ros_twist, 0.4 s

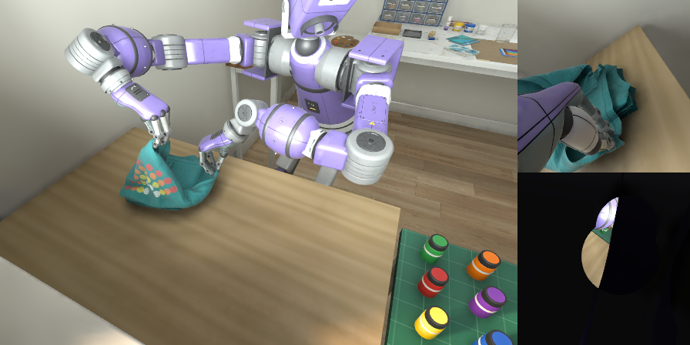R 590 -112 1000, -1 4 -100, -25 97 4, 0, tips 14 33 124, 21 48 125, 5 49 127, -13 48 122. L 466 -83 838, 11 -2 -99, -50 86 -7, 0, tips 16 -38 125, 22 -50 126, 6 -49 126, -13 -47 122. Base. Camera 897 420 1404, -58 -45 -67, -61 79 -1

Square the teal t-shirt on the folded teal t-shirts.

right_twist: {linear: {x: 0.000, y: 0.000, z: 0.000}, angular: {x: 0.00, y: 0.00, z: 0.00}}
right_gripper: {position: 0.000}
right_thumb: {thumb_x: 0.000, thumb_y: 0.000, thumb_z: 0.000}
right_index: {index_x: 0.000, index_y: 0.000, index_z: 0.000}
right_middle: {middle_x: 0.000, middle_y: 0.000, middle_z: 0.000}
right_ring: {ring_x: 0.000, ring_y: 0.000, ring_z: 0.000}
left_twist: {linear: {x: -0.007, y: -0.037, z: 0.063}, angular: {x: -0.04, y: -0.17, z: 0.00}}
left_gripper: {position: 0.000}
left_thumb: {thumb_x: 0.000, thumb_y: 0.000, thumb_z: 0.000}
left_index: {index_x: 0.000, index_y: 0.000, index_z: 0.000}
left_middle: {middle_x: 0.000, middle_y: 0.000, middle_z: 0.000}
left_ring: {ring_x: 0.000, ring_y: 0.000, ring_z: 0.000}
cmd_vel: {linear: {x: 0.000, y: 0.000}, angular: {z: 0.000}}
